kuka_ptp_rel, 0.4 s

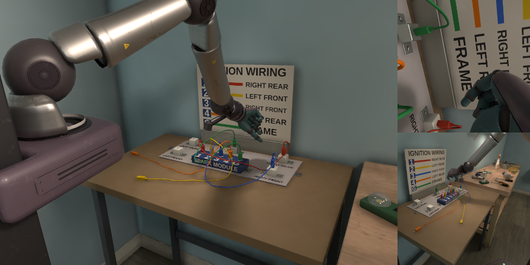R joints 32 70 22 80 18 -28 -83, 711 -225 125, 27 -58 -77, 95 28 12, 26, tips 14 19 124, 15 75 126, 6 44 74, -10 41 66, -21 39 59. Torso joints 880. Base. Camera -294 -489 503, 84 43 -33, 44 -90 -5

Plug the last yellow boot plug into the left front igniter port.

PTP_REL {A1 3.24, A2 -8.31, A3 5.11, A4 12.37, A5 7.62, A6 8.13, A7 3.73}
GRIP(25.7)
